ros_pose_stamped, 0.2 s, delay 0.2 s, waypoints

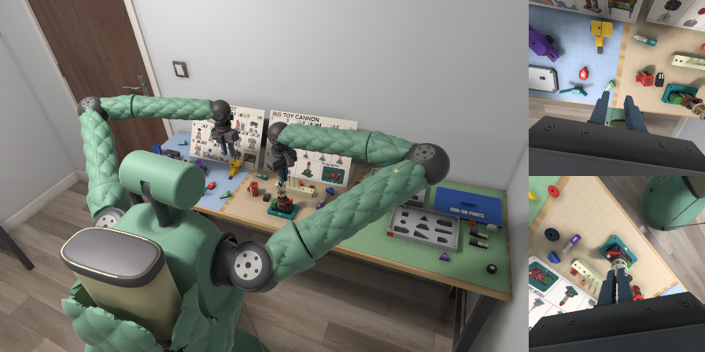R 550 -160 194, 1 0 -100, -82 57 -1, 5. L 637 122 212, 0 0 -100, -16 -99 0, 27. Camera -435 -554 1058, 71 34 -62, 36 -93 -10
right_pose: {position: {x: 0.5504, y: -0.1598, z: 0.1940}, orientation: {x: -0.464, y: 0.886, z: -0.001, w: 0.005}}
right_gripper: {position: 0.0054}
left_pose: {position: {x: 0.6373, y: 0.1218, z: 0.2117}, orientation: {x: 0.997, y: -0.079, z: 0.000, w: 0.000}}
left_gripper: {position: 0.0270}

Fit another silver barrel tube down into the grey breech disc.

right_pose: {position: {x: 0.5502, y: -0.1593, z: 0.1848}, orientation: {x: -0.465, y: 0.885, z: -0.001, w: -0.001}}
right_gripper: {position: 0.0000}
left_pose: {position: {x: 0.6370, y: 0.1218, z: 0.2117}, orientation: {x: 0.997, y: -0.078, z: 0.001, w: -0.001}}
